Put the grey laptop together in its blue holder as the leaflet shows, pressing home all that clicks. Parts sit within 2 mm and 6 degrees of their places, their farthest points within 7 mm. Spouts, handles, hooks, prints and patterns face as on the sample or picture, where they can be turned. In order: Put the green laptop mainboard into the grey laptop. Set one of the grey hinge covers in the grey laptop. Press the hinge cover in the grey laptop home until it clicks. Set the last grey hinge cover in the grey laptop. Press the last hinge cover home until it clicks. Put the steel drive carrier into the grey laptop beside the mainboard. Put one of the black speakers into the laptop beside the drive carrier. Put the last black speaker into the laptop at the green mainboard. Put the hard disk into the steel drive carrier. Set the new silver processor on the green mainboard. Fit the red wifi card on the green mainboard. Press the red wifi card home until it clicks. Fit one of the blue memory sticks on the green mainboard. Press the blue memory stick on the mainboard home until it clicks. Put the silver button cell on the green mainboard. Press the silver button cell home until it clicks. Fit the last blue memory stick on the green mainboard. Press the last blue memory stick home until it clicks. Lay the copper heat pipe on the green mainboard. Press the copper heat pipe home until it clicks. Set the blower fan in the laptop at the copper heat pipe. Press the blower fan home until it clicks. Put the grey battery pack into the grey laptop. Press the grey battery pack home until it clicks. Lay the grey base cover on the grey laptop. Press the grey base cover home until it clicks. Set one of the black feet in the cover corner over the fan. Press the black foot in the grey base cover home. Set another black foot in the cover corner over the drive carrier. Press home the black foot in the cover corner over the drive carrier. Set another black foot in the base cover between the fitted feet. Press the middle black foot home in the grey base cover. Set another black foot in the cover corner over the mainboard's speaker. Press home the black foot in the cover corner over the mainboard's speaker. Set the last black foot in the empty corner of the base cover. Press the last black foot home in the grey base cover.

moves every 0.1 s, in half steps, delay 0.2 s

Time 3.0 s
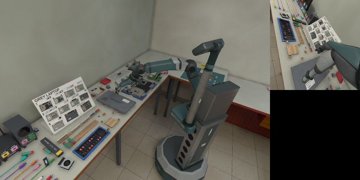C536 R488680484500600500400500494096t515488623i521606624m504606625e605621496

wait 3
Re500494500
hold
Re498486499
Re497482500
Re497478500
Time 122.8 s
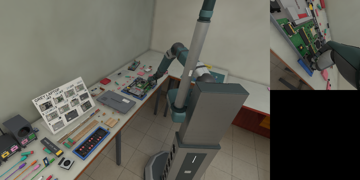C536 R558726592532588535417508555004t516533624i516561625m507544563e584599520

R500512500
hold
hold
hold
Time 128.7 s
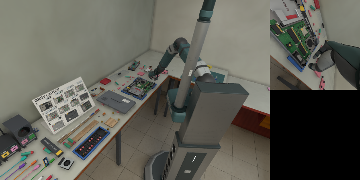C536 R560712596532588535418508556011t515528624i515566625m506543574e586590518

B549500495
B557500495
B563500494
B566500494
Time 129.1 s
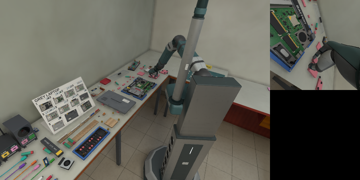C536 R562713615533588535418508557011t515528624i515566625m506543574e587590533

B567499494
B565499494
B561500495
B555500497
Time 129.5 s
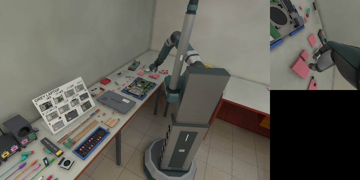C536 R566713644534588534419508559011t515528624i515566625m506543574e589590561

B548500496
B539500496
R502498498 B527500497
B515500498
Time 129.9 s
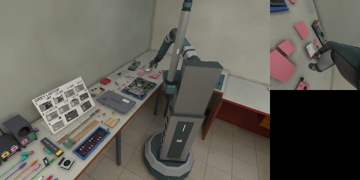C536 R568713667534588534420508559011t515528624i515566625m506543574e592590586

hold
hold
hold
hold
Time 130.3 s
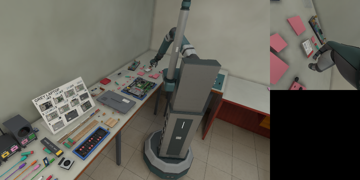C536 R570713673534588533420508560011t515528624i515566625m506543574e593590594

hold
R482502514497504506500t500489500i500511500
R462506527496508512500t500477500i500523500
R444510541494512515500t500472500i500528500
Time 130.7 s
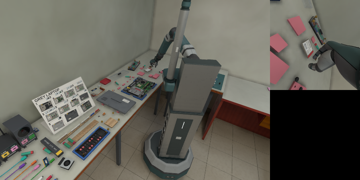C536 R569713673534588533420508560011t515528624i515566625m506543574e593590593

R437512548494516517500i500519500
R444508539496514516500
R460506525496510512500
R478502513
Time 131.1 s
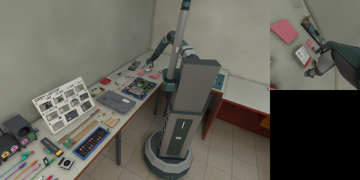C536 R558715682527593526426502567053t515501625i515594626m506543574e589598595

hold
hold
hold
R500520500
R500540500
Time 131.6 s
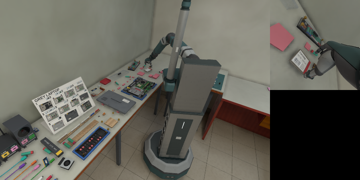C536 R553716684524594524428501569056t515498624i515595626m506543574e587602596

R500548500
R500544498
R502536498
R500528498
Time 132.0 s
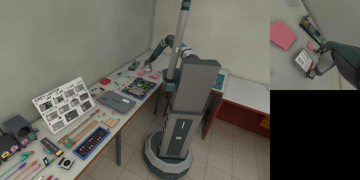C536 R553722684524594524428501569056t515498624i515595626m506543574e587608597

R500522500
R500520500
R500512500
hold
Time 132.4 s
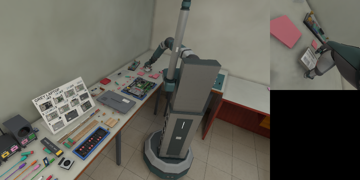C536 R554729684524594524428501569056t515498624i515595626m506543574e586613598

hold
hold
Rt500506500i500496500
hold
Ri500496500
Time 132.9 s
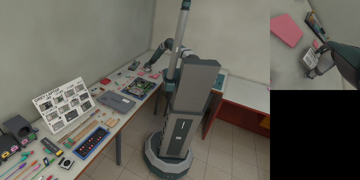C536 R554730684524594524428500569055t515498624i515594626m506543574e586615598

Rt500505500i500496500
Rt500505500i500496500
Rt500505500i500496500
Rt500505500i500496500
Rt500501500i500499500
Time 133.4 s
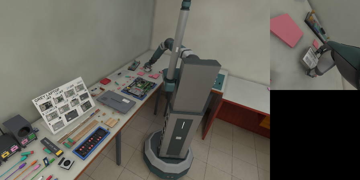C536 R554730684524594524428500569043t515507624i515588626m506543574e586615598

Rt500505500i500495500m500500499
Rt501510500i501490500m500500497
Rt501513500i501487500
Rm500500497
Rt500514499i500486499m500500497
Rm500500497
Rm500500497
hold
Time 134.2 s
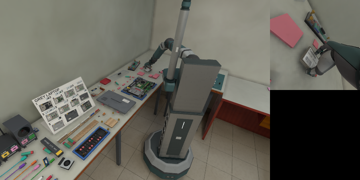C536 R554730684524594524428500569040t515509625i515586626m506544570e586615598

Rt501514499m500500497
R500496500
R500490500m500500497
R500478500
R500466500
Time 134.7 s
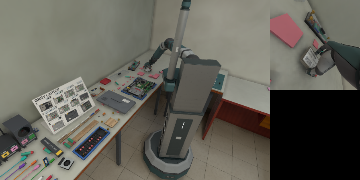C536 R554730684524594524428500569040t515509625i515586625m506544566e586614598

R500446500t500514499m500501498
R500428500
R502424500
R502440500
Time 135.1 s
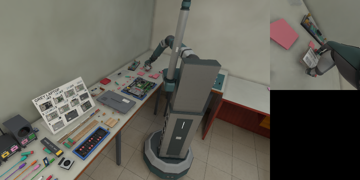C536 R553721684524594525428500569041t515509625i515586625m506544563e586608597

R500462500
hold
hold
R502500500
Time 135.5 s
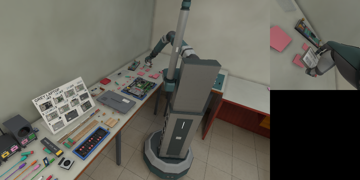C536 R553710684524594525428500569041t515509625i515586625m506545562e587598595

hold
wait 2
B495500500
B487500500
B477500500
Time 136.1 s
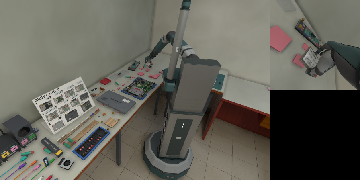C536 R554710684524594524428500569041t515509625i515586625m506545562e587598595

B468500500
B459500500
B451500500
B444500501
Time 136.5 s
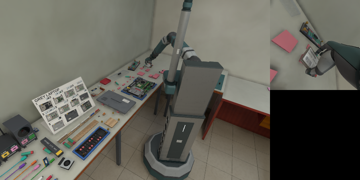C536 R553711673524594524428501569041t515509625i515586625m506545562e587598586

B439500501
B435500501
B432500500
B430500500
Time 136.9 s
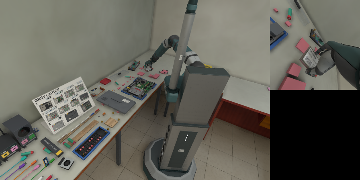C536 R552710649524594524428500569041t515509625i515586625m506545562e586598563

B429500500
B430500501
B432500500
Rt499514499i502487500 B437500500
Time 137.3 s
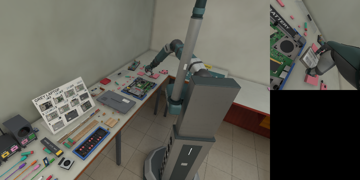C536 R550711619524594524428500569041t515509625i515586625m506545562e584598534

B441500500
B448500501
B454500500
B462500500
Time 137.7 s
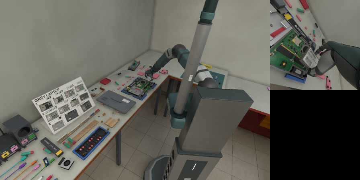C536 R548710592524594525428500569041t514509624i516586626m506545562e583598506

B471500500
B480500500
B490500500
Rt502513499
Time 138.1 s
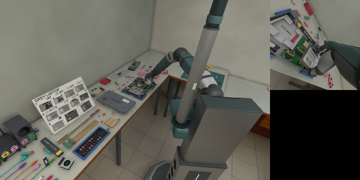C536 R548710577524594525428500569041t514509624i516586626m506545562e582598490

R500500502
hold
hold
hold
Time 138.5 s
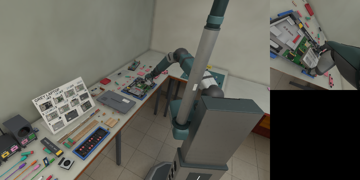C536 R547711576524594524428500569041t515510624i516586626m506545562e581598487

hold
R496500499
R477498491500496500500
R454498480500492500500
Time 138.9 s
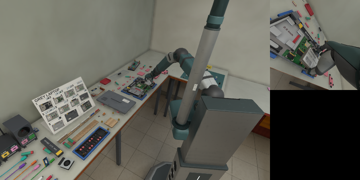C536 R547710576524594524428500569041t515510624i516586626m506545562e581598487

R429500470500488500500
R412502464500484500500
R402506460502482500500
R402514460502482500500
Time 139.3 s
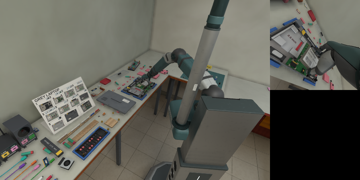C536 R536711571522594526423501564041t515510624i516586626m506545562e577598485

R416536466500486500500
R435554473500490500500
R462556483500494500500
R483544492
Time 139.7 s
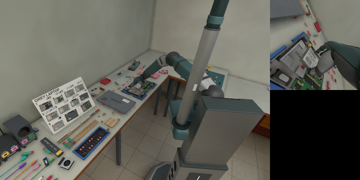C536 R518716564519594529416501555041t515510624i516586626m506545562e568603482

R494524497
Rt502513499i500486499
hold
hold
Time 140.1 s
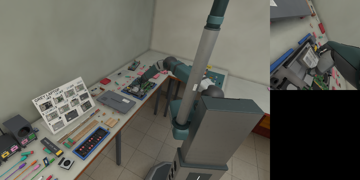C536 R514724563519594529415500553041t515510624i516586626m506545562e565612482

hold
R500510498500498498500
R500520498501496496500
R500522500
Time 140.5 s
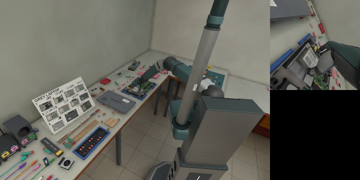C536 R514724563519594529415500553041t516509624i515586626m506545562e565612482

R500514500
R500512500502500500500
R500510498
R500506500
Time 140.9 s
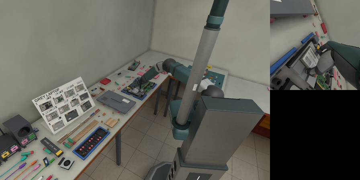C536 R514728563520593530414502552041t516509624i515586626m506545562e565615482

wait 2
Rt500511500i501491500
Rt500504500i500497500
Rt500499500i500501500
Rt500497500i500503500
Rt500495500i500505500
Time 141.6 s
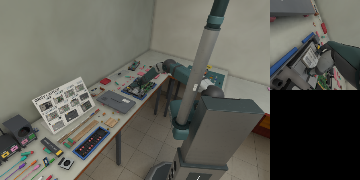C536 R514729563519593531414501551042t516508625i515585625m506545562e565616482

Rt500492500i501508500m500499505
Ri501508500m500498507
R500502500t500497500i501506500m500498508
Rm500500506
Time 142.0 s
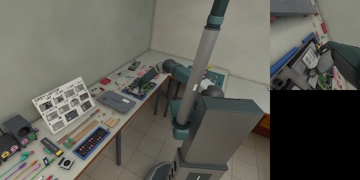C536 R514729563519593530414501551049t516503625i514591625m506544563e565616482

Rm500501505
Rt500502500i501498500
Rt500506501i501493501m500501500
Rt500510501i500488502m500500497
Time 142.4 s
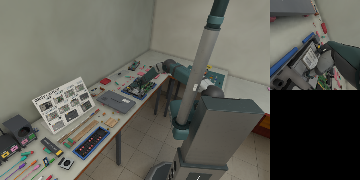C536 R514729563519593530414501551055t515500625i515596625m506543572e565616482

Rt500510500i500488501
R502494498t500504500i500494500m500499499
R502486500t500495500i501503500m500500502
R502468502t500491499i500508499m500500503
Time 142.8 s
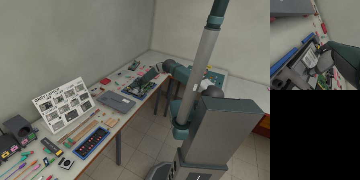C536 R514729563519593531414501551044t515507625i515589627m506544571e565616482

R502454498t500491499
R505440491m500500502
R510434483
R515448476t500499500
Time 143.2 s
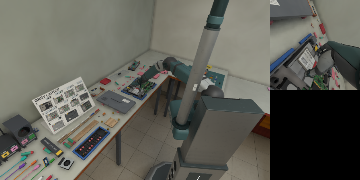C536 R514723563519593531414501551053t515501625i515594626m506543573e565611482

R518474474
R512492484
hold
hold
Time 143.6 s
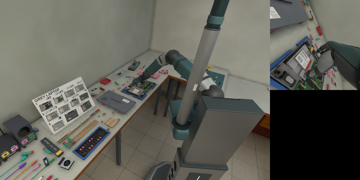C536 R517713558519593531414501551056t515498624i515595625m506543574e567598480

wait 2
Rt500499500i500502500
Rt500496500i500505500
Rt500493499i500508499
Rt500492499i501508499
Rt500494499
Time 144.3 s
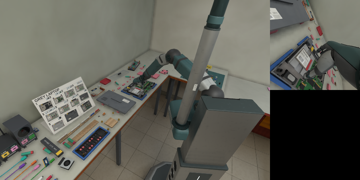C536 R517713557519593530414501551061t515495624i515599625m506543575e567597479

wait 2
R500500500500500500500
hold
B503500498
B511500494
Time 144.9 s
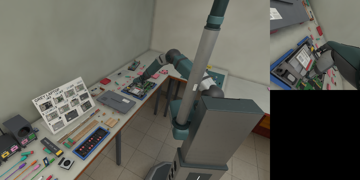C536 R517713557519593530414501551070t515488623i516604624m506543575e567597479

B522500489
B533500484
B542499478
R502500500 B550499473
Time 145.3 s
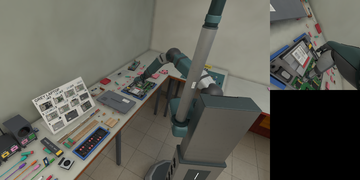C536 R521713565520593530415501553070t515488623i516604624m506543575e568597484

B556498471
B562498469
B566498467
B570498467
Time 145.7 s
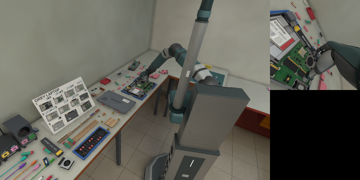C536 R537713594522593528420501560070t515488623i516604624m506543575e577597508

R502500502 B570498465
B568498465
B566498467
B562498469
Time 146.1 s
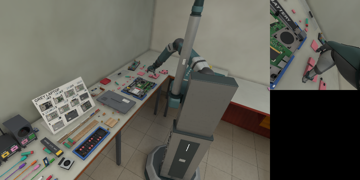C536 R561713630525593526426501568070t515488623i516604624m506543575e591597539

B556498472
B548499476
B540499481
R497498496 B531499485
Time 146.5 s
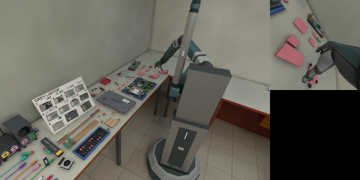C536 R585713659527593523433501574070t515488623i516604624m506543575e608597567

B521499489
B510500496
B503500501
B502500508
